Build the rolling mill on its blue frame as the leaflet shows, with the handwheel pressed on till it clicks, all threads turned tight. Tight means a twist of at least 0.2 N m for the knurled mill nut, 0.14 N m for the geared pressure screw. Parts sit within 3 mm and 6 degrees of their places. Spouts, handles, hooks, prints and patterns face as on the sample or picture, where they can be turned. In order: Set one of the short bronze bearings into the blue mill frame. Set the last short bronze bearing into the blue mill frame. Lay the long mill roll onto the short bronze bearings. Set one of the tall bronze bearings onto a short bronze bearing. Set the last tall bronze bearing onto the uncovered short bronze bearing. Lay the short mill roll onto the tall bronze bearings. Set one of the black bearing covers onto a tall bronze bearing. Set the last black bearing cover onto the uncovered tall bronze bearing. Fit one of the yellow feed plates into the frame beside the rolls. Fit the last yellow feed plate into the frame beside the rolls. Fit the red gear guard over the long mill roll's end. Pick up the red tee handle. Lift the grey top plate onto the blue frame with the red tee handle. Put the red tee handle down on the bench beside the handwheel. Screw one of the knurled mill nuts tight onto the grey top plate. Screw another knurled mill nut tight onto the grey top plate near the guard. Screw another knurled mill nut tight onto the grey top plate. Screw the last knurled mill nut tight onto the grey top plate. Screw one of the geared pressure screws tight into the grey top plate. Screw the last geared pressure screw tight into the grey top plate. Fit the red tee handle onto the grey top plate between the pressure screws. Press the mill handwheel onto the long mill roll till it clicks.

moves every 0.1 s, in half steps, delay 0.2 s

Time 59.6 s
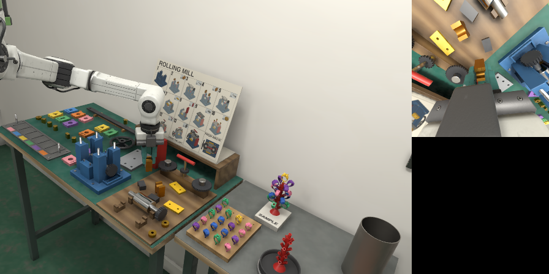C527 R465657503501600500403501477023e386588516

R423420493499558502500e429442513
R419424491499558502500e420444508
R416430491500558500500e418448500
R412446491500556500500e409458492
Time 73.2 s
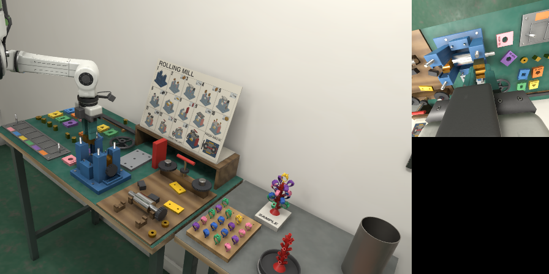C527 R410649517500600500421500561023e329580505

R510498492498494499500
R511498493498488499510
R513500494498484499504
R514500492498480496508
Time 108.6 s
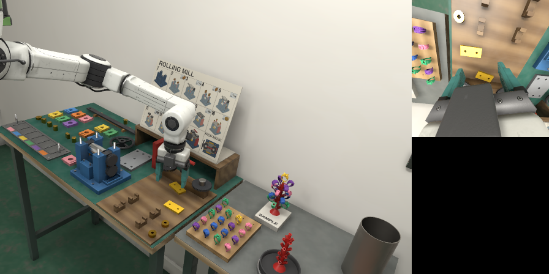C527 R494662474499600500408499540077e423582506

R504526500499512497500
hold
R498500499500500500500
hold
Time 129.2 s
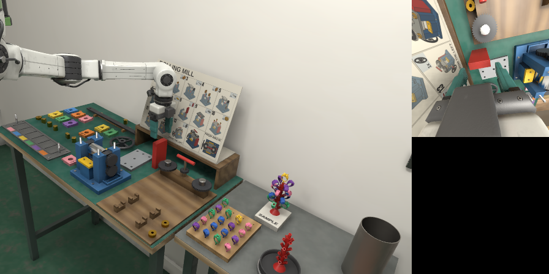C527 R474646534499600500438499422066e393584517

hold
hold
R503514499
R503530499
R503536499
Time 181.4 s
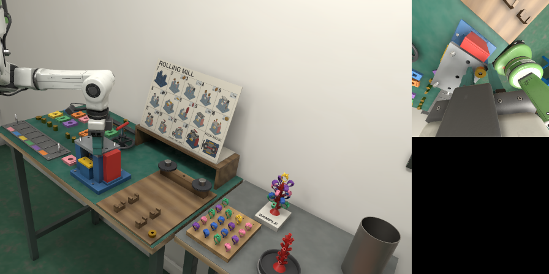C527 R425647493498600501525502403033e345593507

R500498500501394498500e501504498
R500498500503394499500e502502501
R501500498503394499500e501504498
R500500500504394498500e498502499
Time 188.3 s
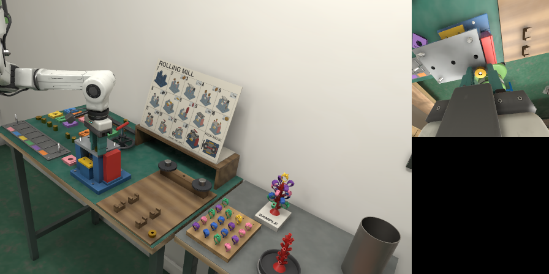C527 R425647493497600502585503447033e345594507

R500498500502394497500e501492503
R500498500501394498500e500498500
R501500498501394498500e502498501
R500500500503400499500e500510496
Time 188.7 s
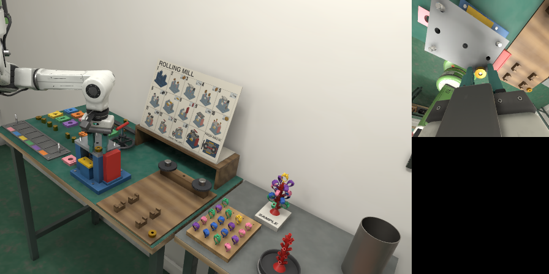C527 R425647493498600502599502513033e345593507

R498500499503438499500
R500500500501478498500
R500498500
R500498500500500500467
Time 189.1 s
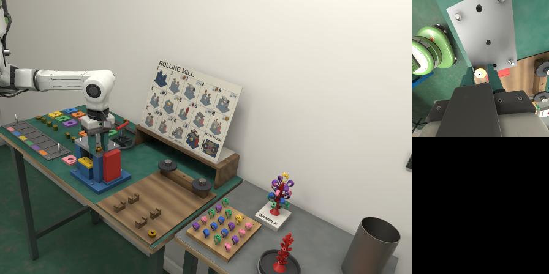C527 R425647493498600502569500572033e345596506

hold
hold
hold
hold
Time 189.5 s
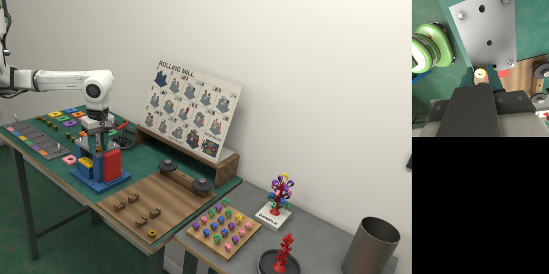C527 R425647493498600502569500572029e345596506

hold
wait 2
R500500500499544502500
R500500500499588502500e503452525
R500500500496606502500
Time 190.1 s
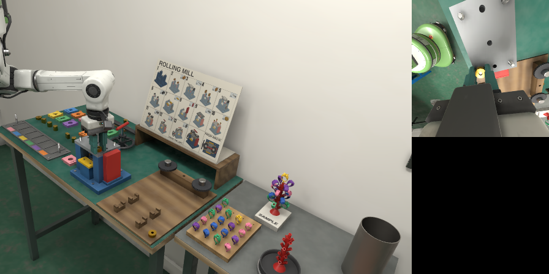C527 R425647493498600502569500572022e345596506

R500500500496608502500
R500500500498608503500e512448526
R500500500497608505500
R500500500497606505500
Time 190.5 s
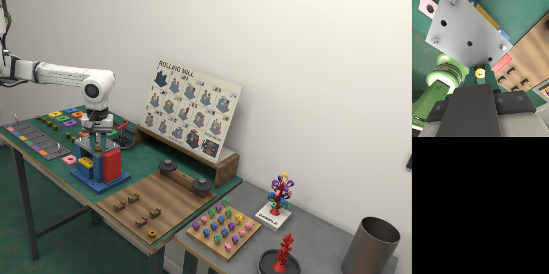C527 R425647493499600502600501499022e345583512

R500500500498606503500e519452519
R500500500500608504500
R500500500500608504500
R500500500498608503500
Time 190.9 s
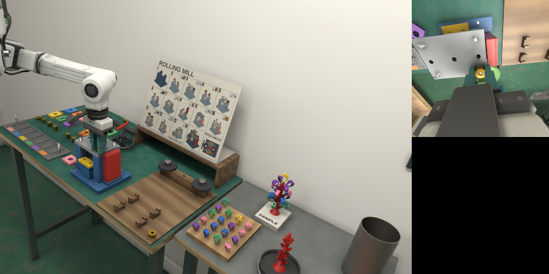C527 R425647493499600501570502428022e348573516

R500500500498608503500e512480507
R500500500498608503500
R500500500498608503500e506500501
R500500500498606503500e502502501
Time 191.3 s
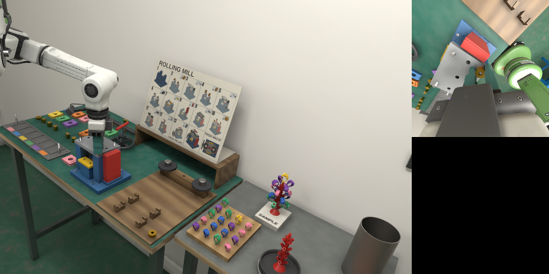C527 R425647493498600501497501400022e350567518

R500500500499606502500e501506498
R500500500496608502500e497500501
R500500500496608502500e502496501
R500500500498608503500e502500501
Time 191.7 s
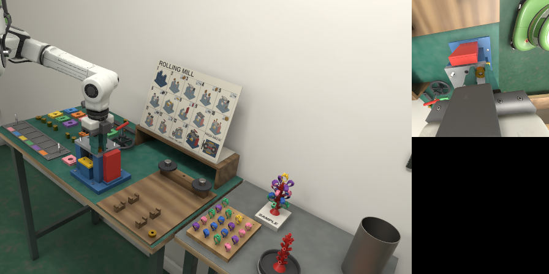C527 R425647493498600502434500425022e350568518

R500500500498602503500
R500500500498576503500e504502500
R500500500498548503500e496522495
R500500500498532503500
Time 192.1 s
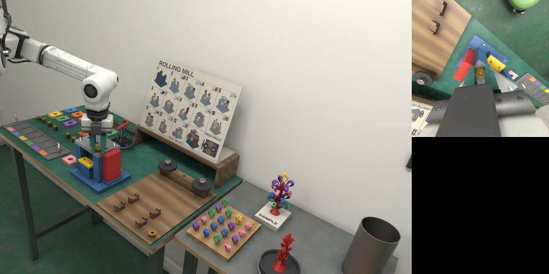C527 R425647493499600502400499493022e350567518

R500500500499530502500
R500500500499530502500
R500500500499530502500
R500500500499530502500
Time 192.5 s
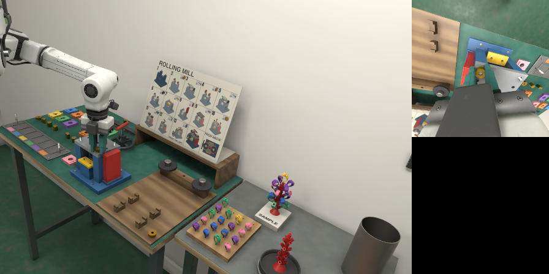C527 R425647493499600502403498526022e349568517

R500500500501530503500
R500500500501530503500e502504501
R500500500499530502500e499520495
R500500500500494500500e501492503
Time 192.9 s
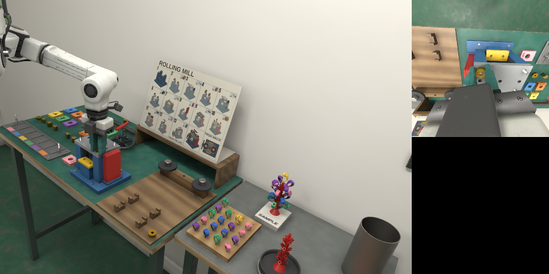C527 R425647493499600502410498544022e350566518

Re504484505
hold
hold
hold
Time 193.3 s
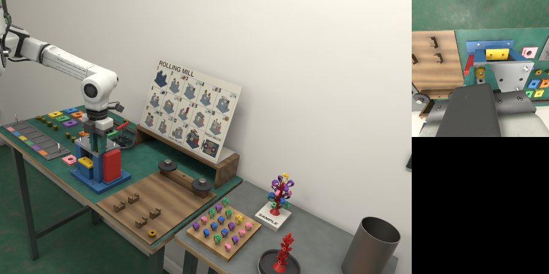C527 R425647493499600501412498547022e350566518

R500500500500512500500e497508498
R500500500500526500511
R500500500502522501500
R500500500502510501500
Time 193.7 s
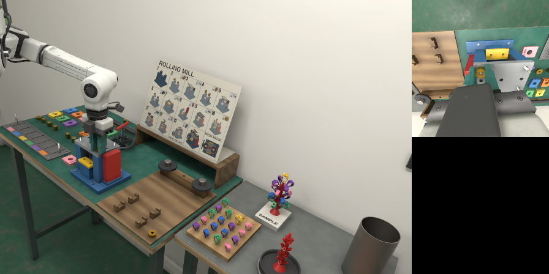C527 R425647493499600501414498551022e349567518

hold
hold
hold
R498496499e498502499
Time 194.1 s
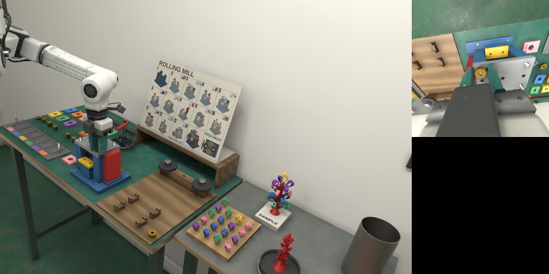C527 R425647493499600502418498557033e350567518

R498480499e493506496
R503466495500496500500e497502498
R520466479500478500500
R538476460500456500505
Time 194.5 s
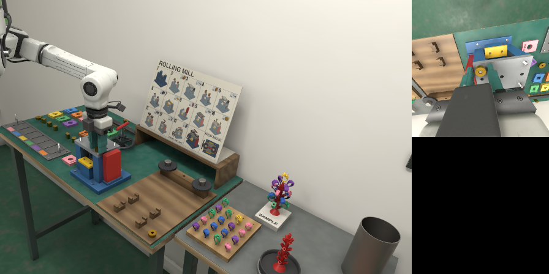C527 R425643493499600502417498556033e349567517

R554492446500438500500
R562504437501430498500
R565512434501428498500
R565514434501426498500
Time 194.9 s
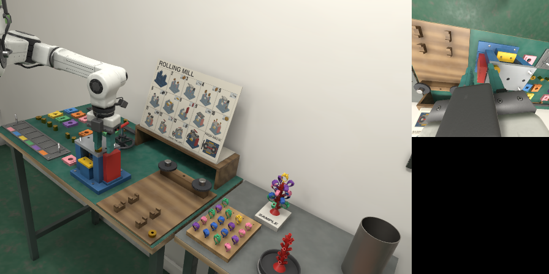C527 R433641484498600502403498525038e358571519

R564516433499426497500
R564518433499426497500
R565522434501426498500
R564524433501426498500
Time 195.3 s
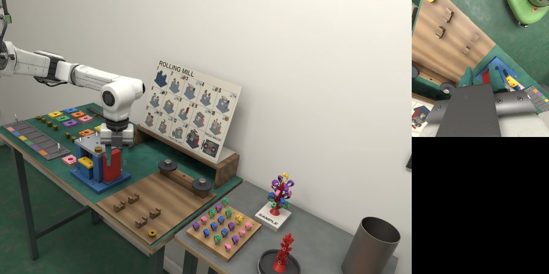C527 R449644468499600501406499465038e383588516

R563526435501426498500e580552460
R562528437501426498500e582528465
R562530437501426498500e579524462
R561532439499426497500e566540449
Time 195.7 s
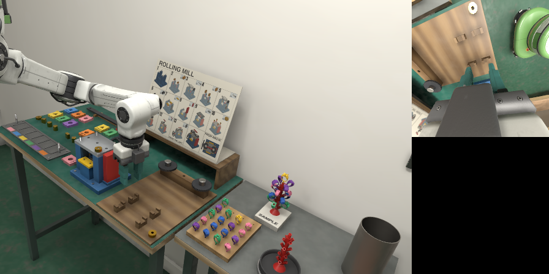C527 R463650454499600501438500421038e401598508

R558538439499426497500e555552440
R557544441499426497500e548552436
R551552447499428497500e538550437
R542556458499434497500e524546442
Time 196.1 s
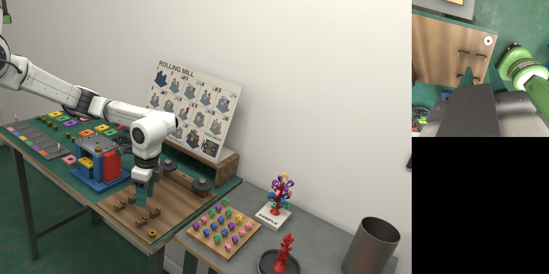C527 R474657443499600501482501402038e412605499

R527552474501452498500
R512542488500472500500
R502524497498488499500
R500508500499496497500
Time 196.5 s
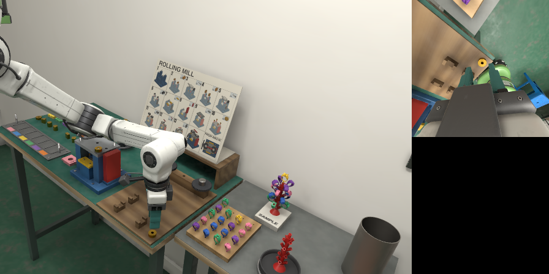C527 R482668435499600501523501403038e418615487

hold
hold
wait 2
R497518498499502502500
R494538494499504502500
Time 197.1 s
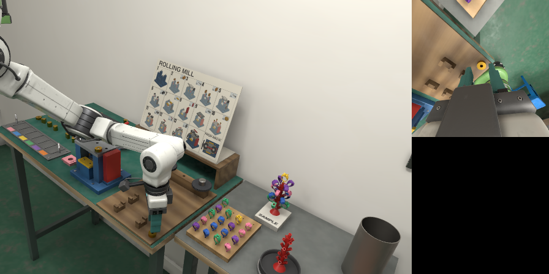C527 R482671435500600500526500404038e416617486

R496546495
R498540499
R500524500
hold
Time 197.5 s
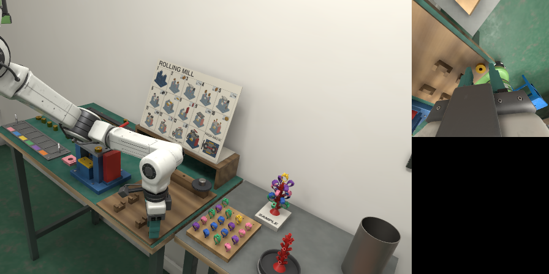C527 R481677434499600500525500403038e415619484

hold
R500498500500500500462
hold
hold
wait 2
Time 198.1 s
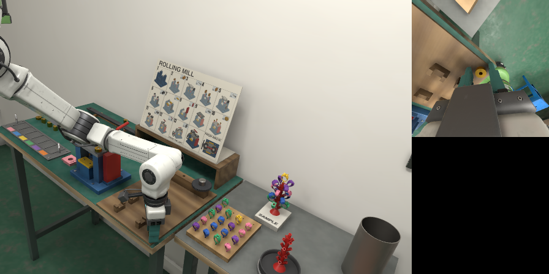C527 R481680434499600500525500403038e414620483

hold
hold
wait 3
R499476502500498500500
R494454506500490500500e501486514
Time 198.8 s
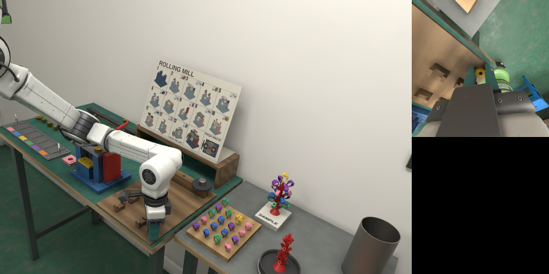C527 R481680434499600500525500403023e414620483

R480442530500468500500
R464442555500446500500
R455444571500432500500e439500535
R452448576502428501500e443474555
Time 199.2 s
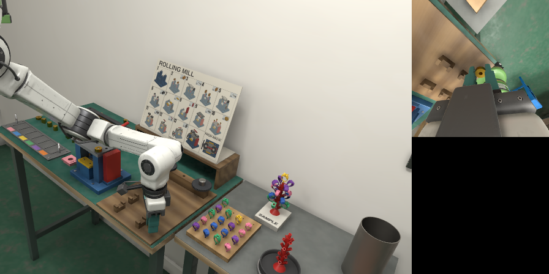C527 R478671439500600500540500408023e409619487

R449450581502428501500e445452567
R447452583500428500500e441442570
R447456583499428502500e438438568
R447458583499426502500e434444556
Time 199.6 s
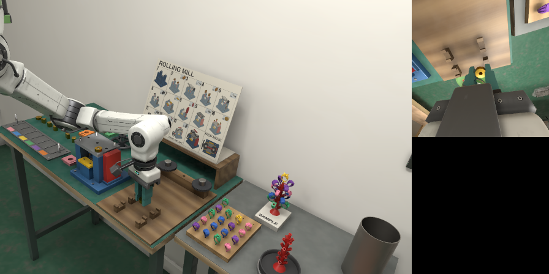C527 R468659455500600501581500441023e396611500

R447458583500426500500e428446545
R445458583500428500500e422446539
R445460583499428502500e423452531
R446462584499428502500e422466516
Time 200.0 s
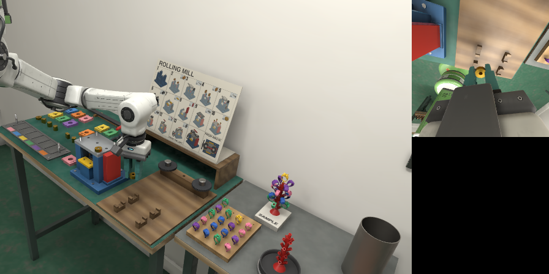C527 R458651471500600500599500485023e385602509

R446462584502428501500e423458514
R446466584502428501500e425462508
R447470583500430500500e429480497
R451478578500436500500e436496489
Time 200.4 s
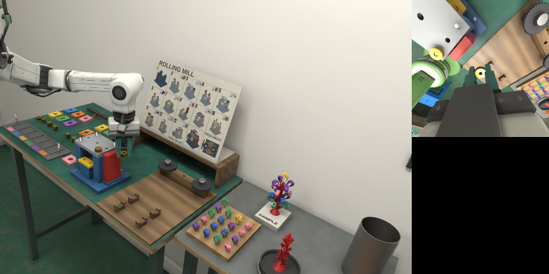C527 R446643489500600500592500538023e368592514

R463494557502452501500e455504489
R478508536502470501500e474508489
R491510515500486500500e488506493
hold
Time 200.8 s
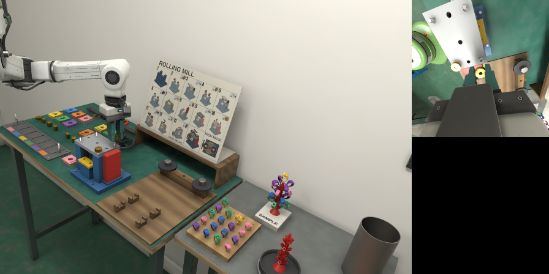C527 R436639505500600500566500575023e355590512

hold
hold
hold
R500510500
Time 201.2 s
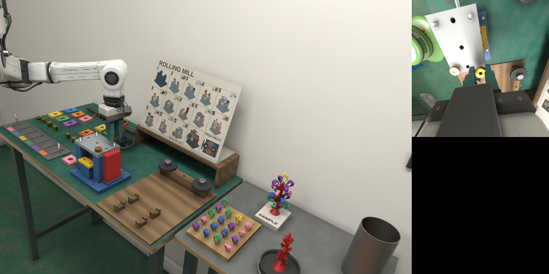C527 R435640507500600500561501579023e353591511

R500520500
R500520500502500501500
R500516500
hold
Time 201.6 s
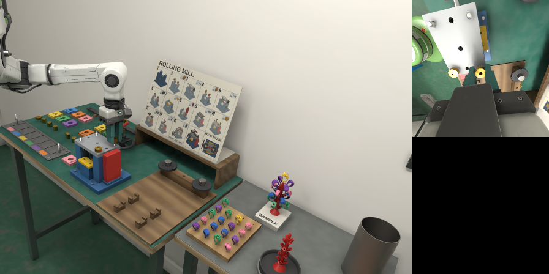C527 R435643507499600500561501579023e353592511

hold
R500500500
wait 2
R498504499
R498508499500508500500
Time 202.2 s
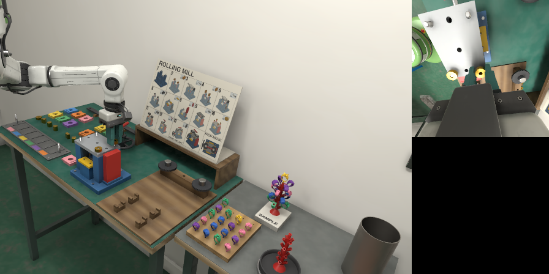C527 R435645507499600500561500579023e353593510

R500506500500546500500
R501502498500588500500e499464518
R501502498500610500500
R501502498499614502500e500456519
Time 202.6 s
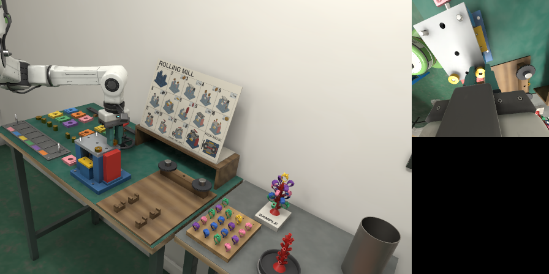C527 R435646507499600501577500563022e353592511

R500502500499614502500
R498502499499614502500e502460515
R498502499499614502500
R498502499499614502500e506462513
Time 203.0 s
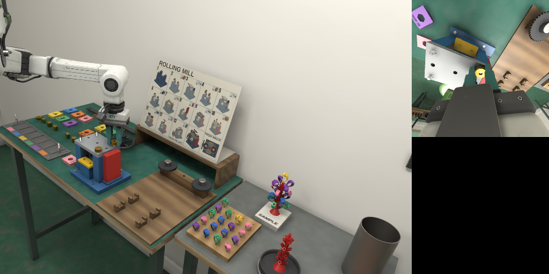C527 R435646507500600501599500485022e353583514

R498502499499612502500
R498502499501612503500
R498502499501614503500e510468511
R498502499501614503500
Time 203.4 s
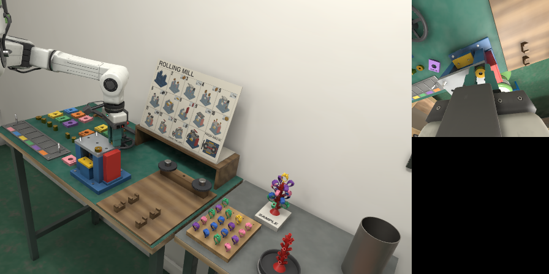C527 R435646507500600500555500417022e354575517

R497502501501612503500e513464510
R497502501501612503500
R497502501501614503500e505490503
R497502501501614503500e500504500
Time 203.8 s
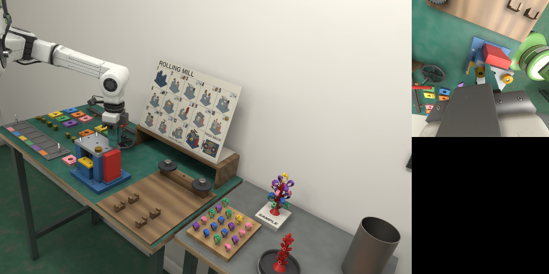C527 R435646507500600500475500403022e355569519

R497502501501614503500
R499502502501612503500e499498502
R499502502500612500500e497506498
R499502502500614500500
